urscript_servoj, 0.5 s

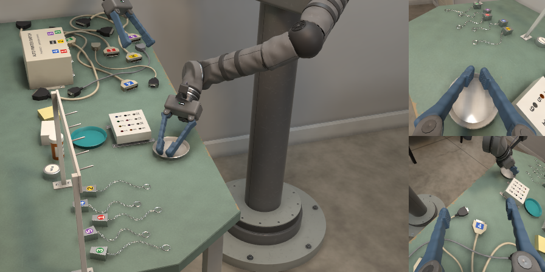R joints 26 72 -34 113 134 -68 110, 453 -241 147, 14 77 -62, 92 13 38, 124. L joints 75 15 -112 81 42 -87 -43, 714 95 26, 82 21 -53, 25 -97 0, 12. Camera 1866 1102 1128, -66 -50 -57, -62 79 3
servoj([0.4589, 1.2610, -0.6007, 1.9766, 2.3353, -1.1847, 1.9212]) # right
rq_move(0) # right
servoj([1.3170, 0.2685, -1.9531, 1.4200, 0.7246, -1.5158, -0.7484]) # left
rq_move(230) # left

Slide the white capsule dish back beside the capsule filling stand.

servoj([0.4585, 1.2610, -0.6005, 1.9762, 2.3362, -1.1846, 1.9201]) # right
servoj([1.3520, 0.2781, -1.9582, 1.4485, 0.7548, -1.5251, -0.7506]) # left
